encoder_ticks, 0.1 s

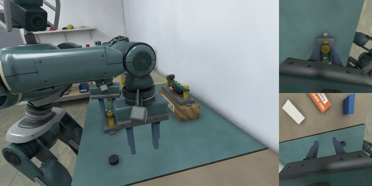R joints 110 47 -109 80 -76 88 -81, 534 -305 127, 0 0 -100, -93 -37 0, 46. L joints 99 3 -95 98 -82 84 13, 355 -72 84, 0 0 -100, -99 -15 0, 35. Torso joints 347. Base. Camera 593 -595 384, -18 91 -37, 98 16 -8
3295,2578,805,2957,1181,3046,1125,46,3174,2086,966,3166,1120,3006,2192,35,347,0,0,2048

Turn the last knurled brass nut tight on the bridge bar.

3295,2578,805,2957,1181,3045,1125,46,3189,2085,952,3167,1132,2990,2512,35,348,0,0,2048
